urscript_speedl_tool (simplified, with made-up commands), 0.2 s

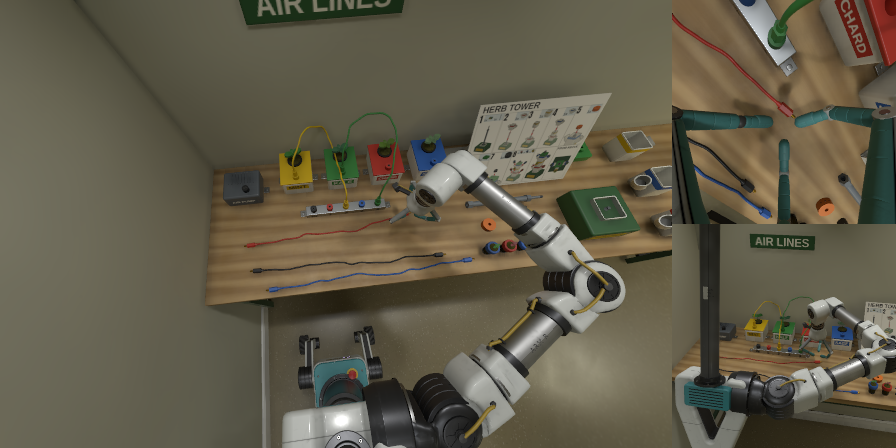R 249 804 347, 4 98 19, 86 -13 50, 32, tips 0 -23 168, 19 11 168, -19 11 168. Base. Camera 849, 0 93 36, 100 0 0

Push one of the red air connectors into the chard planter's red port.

speedl(in_tool([-0.022, 0.006, 0.035, 0.01, -0.24, 0.03]), a=5)
rq_move(209)
set_thumb([0.000, 0.000, 0.000])
set_index([0.000, 0.000, 0.000])
set_middle([0.000, 0.000, 0.000])
set_base([0.000, 0.000, 0.00])
